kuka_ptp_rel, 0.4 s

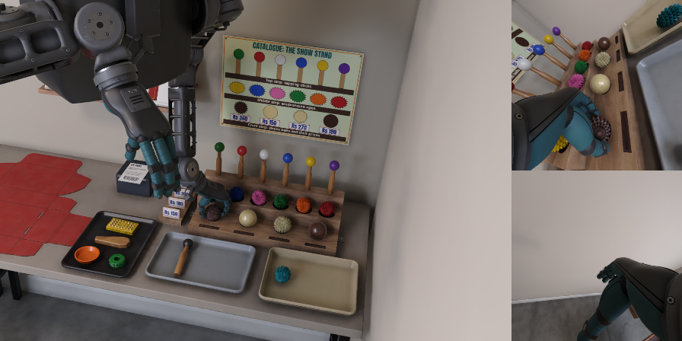R joints 94 68 -76 139 -110 89 -110, 422 -200 668, 0 0 -100, 100 0 0, 96, tips 15 -12 123, 21 106 124, 4 106 125, -13 107 122. L joints -55 17 -19 85 125 57 -51, -66 349 52, -19 9 -98, -42 -91 0, 49, tips 15 -15 125, 22 -78 126, 4 -79 127, -10 -40 66. Torso joints 659. Base. Camera 1092 -641 1170, -60 60 -53, 68 73 7

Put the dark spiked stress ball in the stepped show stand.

L: PTP_REL {A1 -1.48, A2 0.43, A3 0.35, A4 2.45, A5 0.43, A6 0.63, A7 -0.87}
L: GRIP(63.6)
L: SET_thumb({thumb_x 0.0, thumb_y 9.6, thumb_z 0.1})
L: SET_index({index_x 1.1, index_y -9.6, index_z 0.1})
L: SET_middle({middle_x 0.9, middle_y -9.6, middle_z -0.8})
